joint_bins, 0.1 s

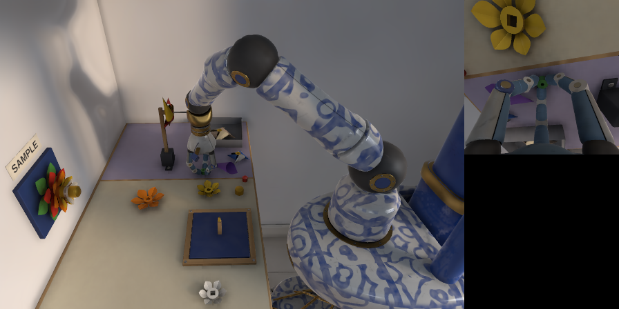R joints 14 49 -38 97 38 49 -26, 427 -324 16, -1 1 -100, 72 -69 -1, 12, tips 0 -13 146, 14 8 146, -11 6 146. Torso joints 480. Base. Camera 413 467 660, -8 -80 -59, -100 10 0

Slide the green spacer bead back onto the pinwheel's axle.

127 126 127 129 127 129 128 0 128 128 128 128 128 128 128 128 128 128 128 128 128
